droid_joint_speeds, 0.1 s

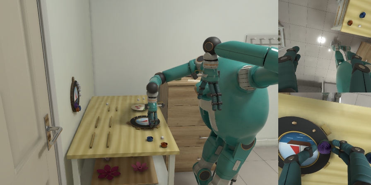R joints 67 42 -59 103 69 -94 -23, 433 -111 32, 0 0 -100, -4 100 0, 38, tips 0 -28 145, 12 27 146, -12 26 147. L joints 98 103 -60 128 -61 99 -38, 307 321 314, -1 0 -100, 0 -100 0, 126, tips 0 75 145, 12 -74 147, -12 -74 147. Torso joints 473. Base. Camera 786 1140 619, -20 -94 -28, -98 21 0

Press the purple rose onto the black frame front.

[0.11, 0.06, 0.07, 0.08, 0.15, -0.11, 0.05, 0.57, 0.000, 0.000, 0.000, 0.000, 0.000, 0.000, 0.000, 0.000, 0.000, 0.00, 0.00, 0.00, 0.00, 0.00, 0.00, 0.00, 0.00, 0.000, 0.000, 0.000, 0.000, 0.000, 0.000, 0.000, 0.000, 0.000, 0.000, 0.000, 0.000, 0.00]
